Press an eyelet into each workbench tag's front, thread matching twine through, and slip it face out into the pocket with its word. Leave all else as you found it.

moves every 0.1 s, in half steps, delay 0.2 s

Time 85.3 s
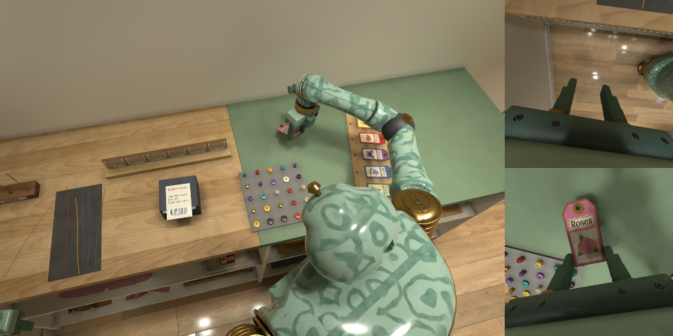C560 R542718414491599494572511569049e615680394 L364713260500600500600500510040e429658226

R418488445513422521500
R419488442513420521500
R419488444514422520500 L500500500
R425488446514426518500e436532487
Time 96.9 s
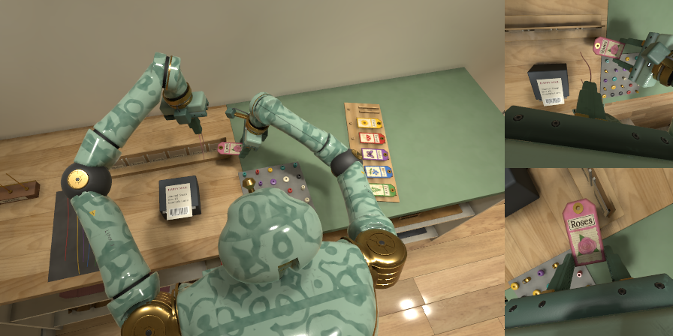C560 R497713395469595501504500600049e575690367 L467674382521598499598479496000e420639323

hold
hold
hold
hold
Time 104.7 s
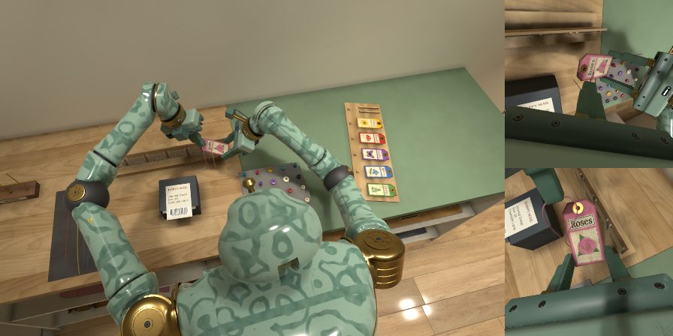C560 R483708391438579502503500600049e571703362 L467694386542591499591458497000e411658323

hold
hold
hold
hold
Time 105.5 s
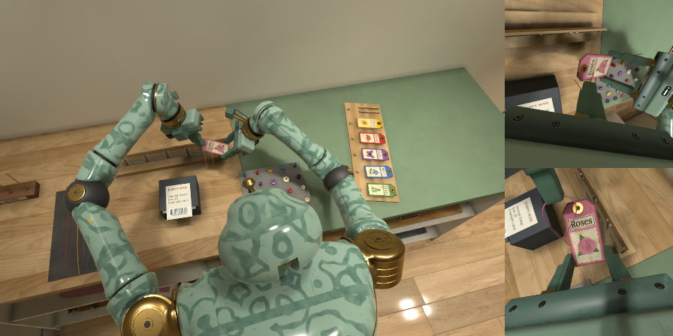C560 R483708391438579502503500600049e571703362 L467694386542591499591458497000e411658323

hold
hold
hold
hold
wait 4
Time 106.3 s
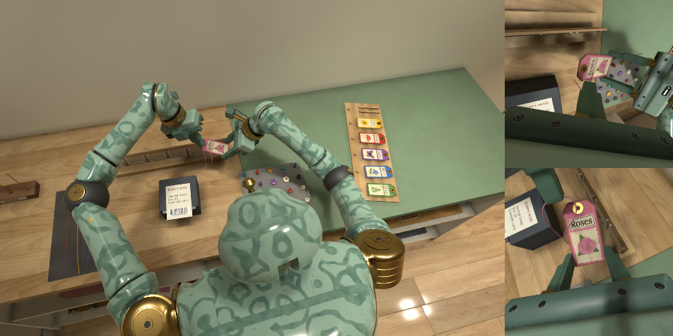C560 R483708391438579502503500600049e571703362 L467694386542591499591458497000e411658323

hold
hold
hold
hold
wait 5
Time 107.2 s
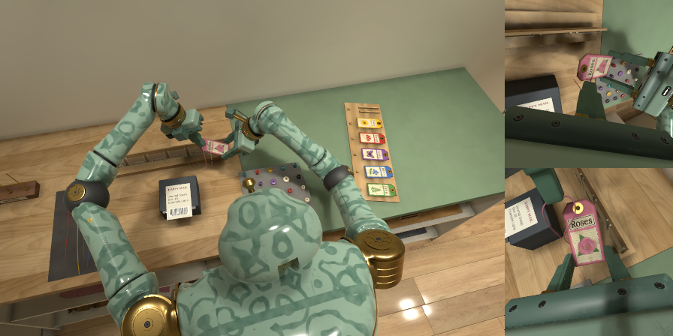C560 R483708391438579502503500600049e571703362 L467694386542591499591458497000e411658323

hold
hold
L499486496500500504500
L500472496499500509500
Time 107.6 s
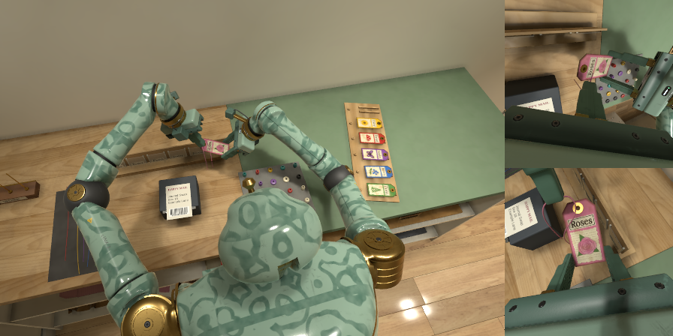C560 R483708391438579502503500600049e571703362 L467694386542591499591458497000e411658323

L501458493501500513500
L503454490501500514500
L501450491500500515500
R502502499499500498500 L501450491500500515500
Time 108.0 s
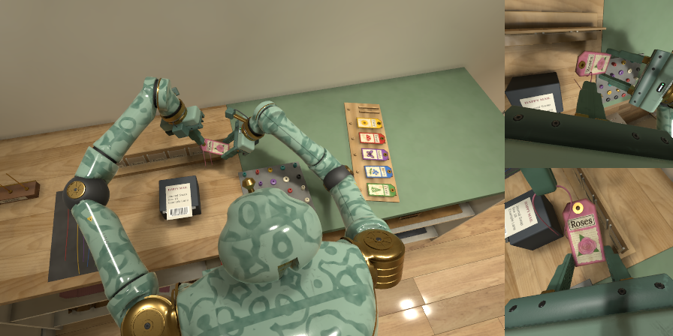C560 R483708391438579502503500600049e571703362 L467688385536593499593464497000e413651323

R510514503500500494500 L501452493501500514500
R521524504500500485500 L501456491501500513500
R538522509500500472500 L501462493500500511500
R553512515498500462500 L500472496499500509500
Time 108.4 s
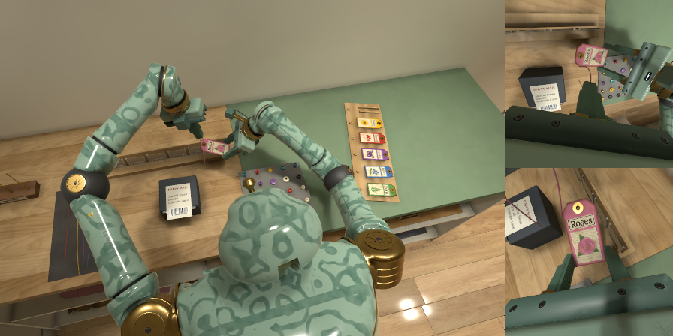C560 R484710391441581502503500600049e572703362 L467678383526597500597474497000e417642323

R559504517499500460500 L501484497
R551502514499500466500
R531500507500500478500
R512498502
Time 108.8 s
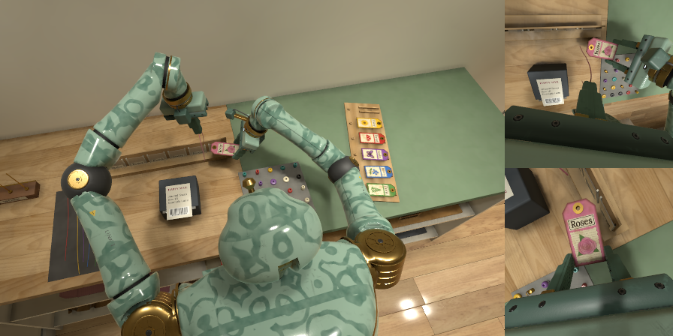C560 R495713394463593501503500600049e574692367 L467674383521598499598479497000e420639323

hold
hold
hold
hold
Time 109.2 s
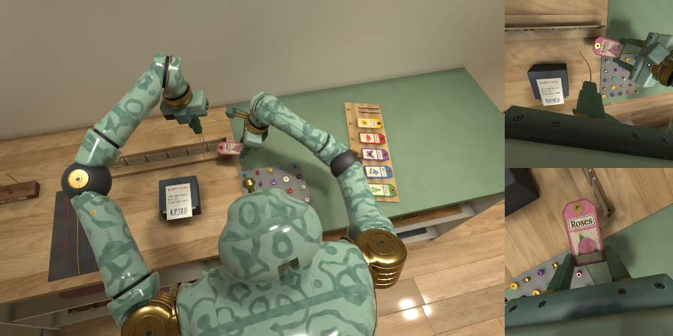C560 R497713395469595501504500600049e574690367 L467674383521598499598479497000e420639323

hold
hold
hold
R501498497
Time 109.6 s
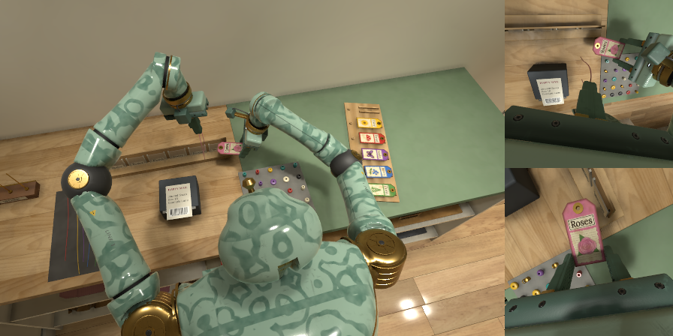C560 R497713395469595501503500600049e574690367 L467674383521598499598479497000e420639323

hold
hold
hold
hold
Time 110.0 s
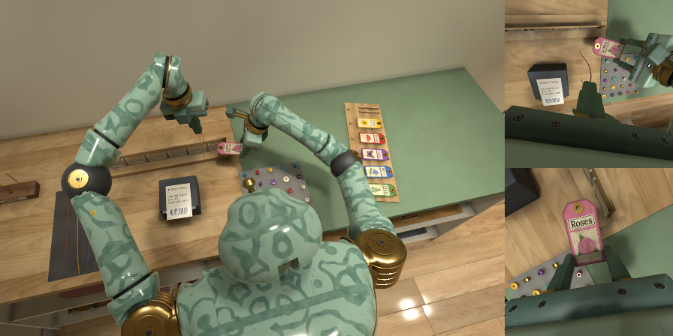C560 R497713395469595501503500600049e574690367 L467674383521598499598479497000e420639323

hold
hold
hold
hold
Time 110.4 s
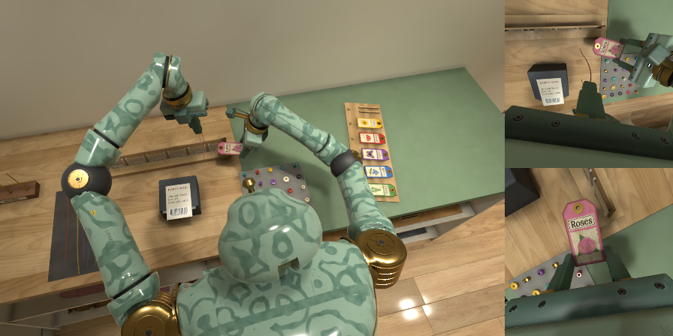C560 R497713395469595501503500600049e574690367 L467674383521598499598479497000e420639323

hold
hold
hold
hold
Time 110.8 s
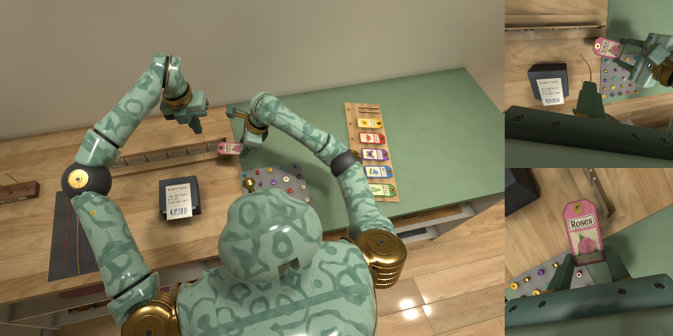C560 R497713395469595501503500600049e574690367 L467674383521598499598479497000e420639323

hold
hold
hold
hold
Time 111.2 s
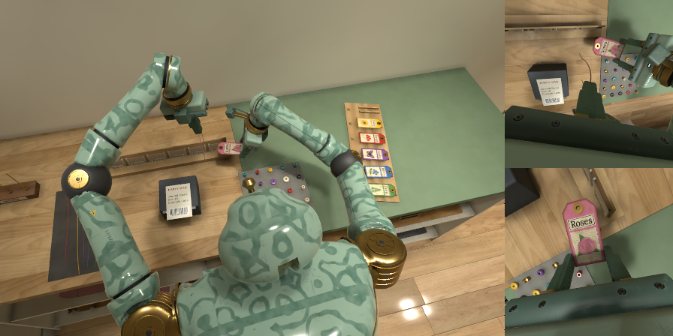C560 R497713395469595501503500600049e574690367 L467674383521598499598479497000e420639323

hold
hold
hold
hold
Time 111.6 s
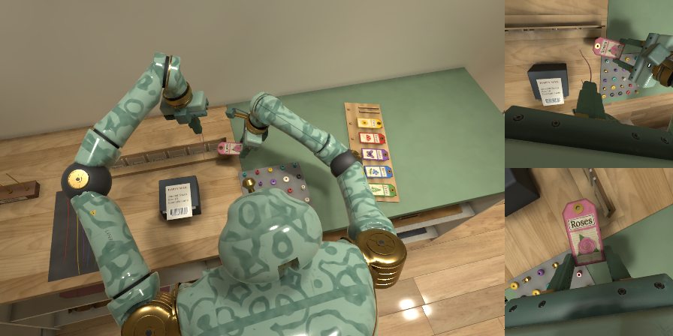C560 R497713395469595501503500600049e574690367 L467674383521598499598479497000e420639323

hold
hold
hold
hold
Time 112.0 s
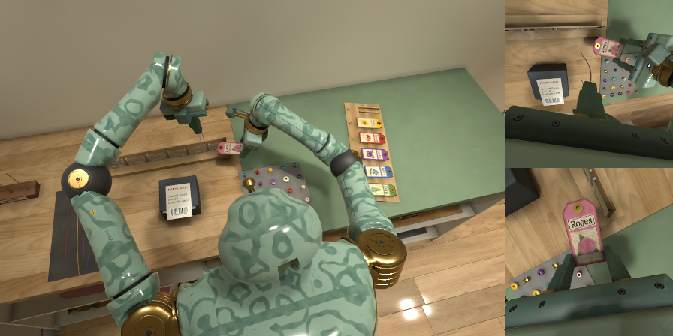C560 R497713395469595501503500600049e574690367 L467674383521598499598479497000e420639323

hold
hold
hold
hold
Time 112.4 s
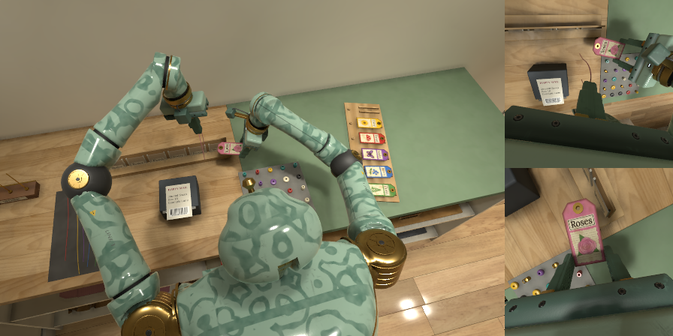C560 R497713395469595501503500600049e574690367 L467674383521598499598479497000e420639323

hold
hold
hold
hold
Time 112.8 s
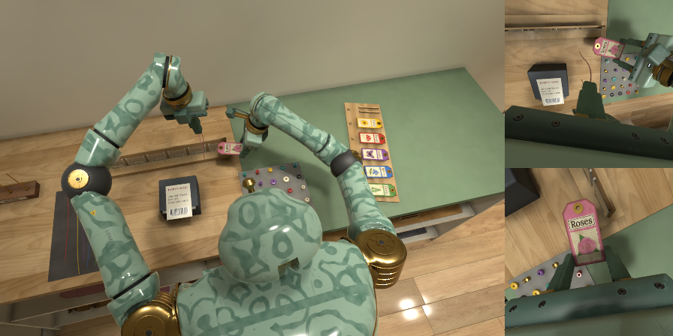C560 R497713395469595501503500600049e574690367 L467674383521598499598479497000e420639323

hold
hold
hold
hold
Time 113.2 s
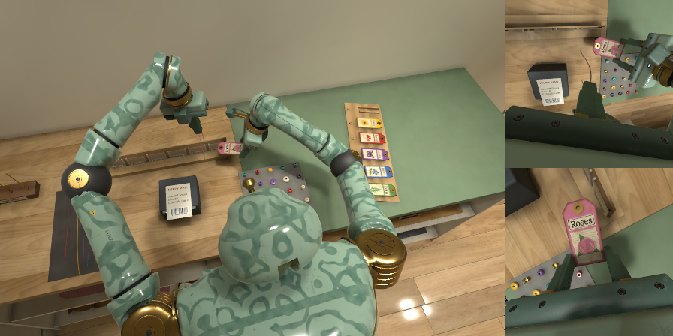C560 R497713395469595501503500600049e574690367 L467674383521598499598479497000e420639323

hold
hold
hold
hold
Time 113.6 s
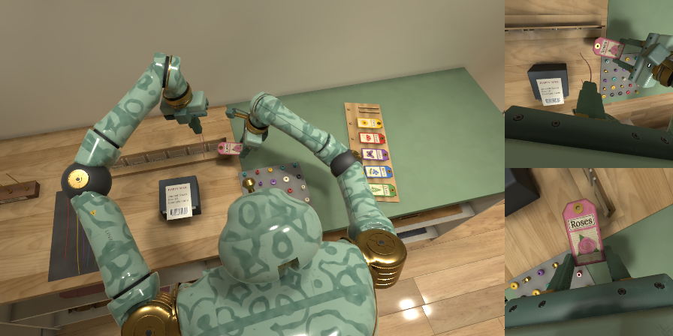C560 R497713395469595501503500600049e574690367 L467674383521598499598479497000e420639323

hold
hold
hold
hold
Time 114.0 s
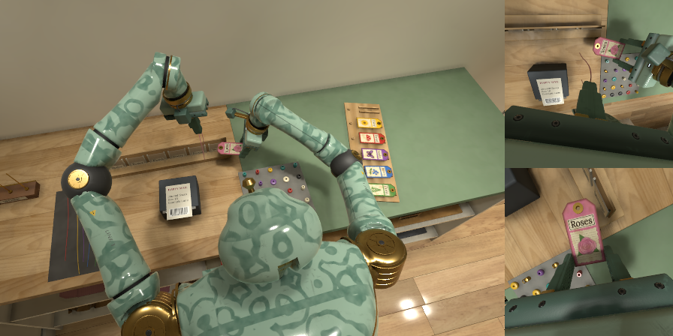C560 R497713395469595501503500600049e574690367 L467674383521598499598479497000e420639323

hold
hold
hold
hold
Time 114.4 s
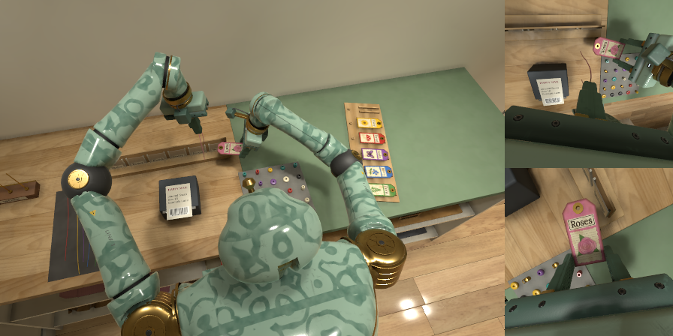C560 R497713395469595501503500600049e574690367 L467674383521598499598479497000e420639323

hold
hold
hold
hold
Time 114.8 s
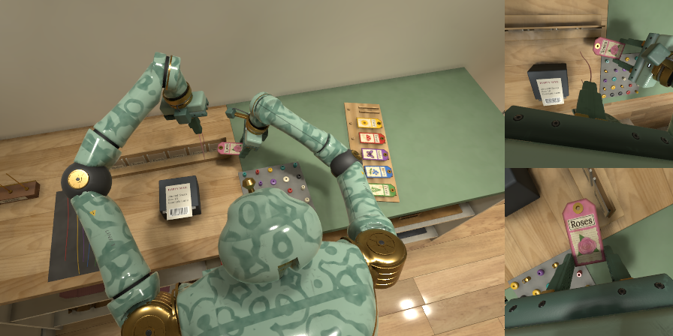C560 R497713395469595501503500600049e574690367 L467674383521598499598479497000e420639323

hold
hold
hold
hold
